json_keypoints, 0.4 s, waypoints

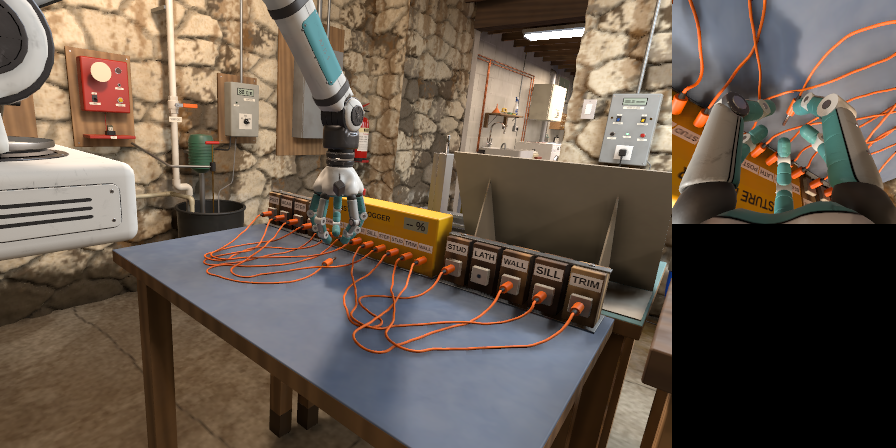R 637 43 839, 1 0 -100, 20 98 0, 44, tips 0 -30 146, 29 -9 147, 18 24 147, -18 25 147, -29 -9 146. Base. Camera 4 -519 1074, 72 65 -24, 68 -74 6
{"arm": {"points": [635.3, 43.1, 959.3, 630.1, 11.5, 839.4, 642.9, 74.0, 839.3], "thumb": [0.0, -30.0, 146.5], "index": [29.0, -9.3, 146.8], "middle": [17.6, 23.8, 146.5], "ring": [-17.5, 24.5, 146.6], "little": [-28.6, -9.1, 146.3]}, "base": [0.0, 0.0, 0.000]}

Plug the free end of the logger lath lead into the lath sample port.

{"arm": {"points": [635.5, 62.8, 959.2, 629.5, 31.4, 839.2, 641.8, 94.2, 839.2], "thumb": [0.0, -29.6, 146.7], "index": [29.2, -9.0, 146.9], "middle": [18.2, 23.8, 146.6], "ring": [-17.9, 25.0, 146.8], "little": [-29.1, -9.5, 146.4]}}
